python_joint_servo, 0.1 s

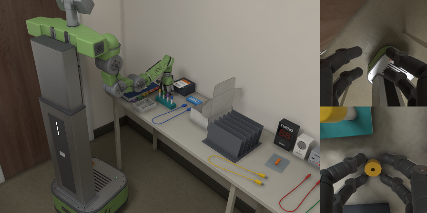R joints 6 10 54 40 48 -131 -32, 580 -246 17, 0 0 -100, 28 96 0, 21, tips 19 -18 147, 18 18 147, -18 18 147, -18 -18 147. L joints 45 -39 95 56 59 -146 136, 328 445 69, 0 0 -100, 53 -85 0, 33, tips 18 25 147, 18 -25 147, -18 -25 147, -18 25 147. Torso joints 649. Base. Camera -1047 -1337 1198, 68 48 -55, 59 -81 2
right.servo_j([0.097, 0.172, 0.948, 0.701, 0.833, -2.290, -0.551])
right.gripper.move(0.021)
right.move_thumb(0.019, -0.018, 0.147)
right.move_index(0.018, 0.018, 0.147)
right.move_middle(-0.018, 0.018, 0.147)
right.move_ring(-0.018, -0.018, 0.147)
left.servo_j([0.787, -0.685, 1.658, 0.980, 1.026, -2.556, 2.365])
left.gripper.move(0.033)
left.move_thumb(0.018, 0.025, 0.147)
left.move_index(0.018, -0.025, 0.147)
left.move_middle(-0.018, -0.025, 0.147)
left.move_ring(-0.018, 0.025, 0.147)
torso.move(0.649)
base.move(0.000, 0.000, 0.000)

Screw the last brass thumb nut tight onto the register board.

right.gripper.move(0.011)
right.move_thumb(0.019, -0.013, 0.147)
right.move_index(0.018, 0.013, 0.147)
right.move_middle(-0.018, 0.013, 0.147)
right.move_ring(-0.018, -0.013, 0.147)
left.gripper.move(0.034)
